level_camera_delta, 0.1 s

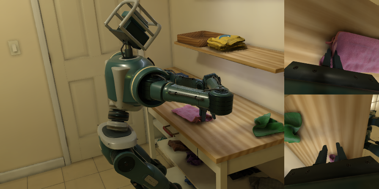R 318 627 1362, 18 95 24, -90 26 -34, 29. L 277 727 1541, -3 100 9, -44 -9 90, 8. Base. Camera 1524, -3 33 94, 100 9 0

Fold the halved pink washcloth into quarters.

R500500500 L499503501500500500498 B500500500
